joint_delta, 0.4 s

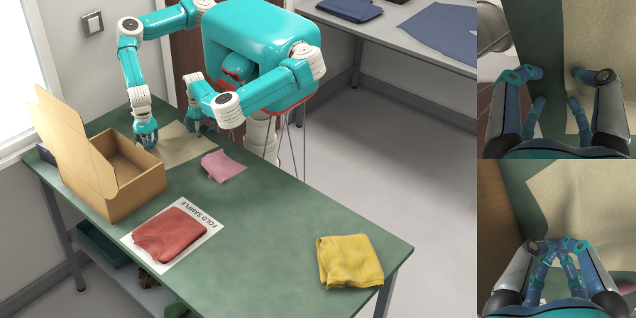R joints 92 28 -94 78 -82 72 112, 492 -67 57, -2 -1 -100, -70 72 1, 0, tips 0 -8 124, 8 0 123, 0 6 123, -5 0 121. L joints 82 8 -86 102 -102 80 155, 264 -61 14, -4 0 -100, 72 70 -3, 53, tips 0 34 123, 33 0 123, 0 -32 123, -33 0 123. Torso joints 417. Base. Camera 1237 1293 1257, -50 -58 -64, -74 67 -3

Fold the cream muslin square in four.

R500500500500500500499500t500533470i460500457m500460455r537500461 L498504499494501498490484t500492500i491500501m500509500r508500500 B500500500
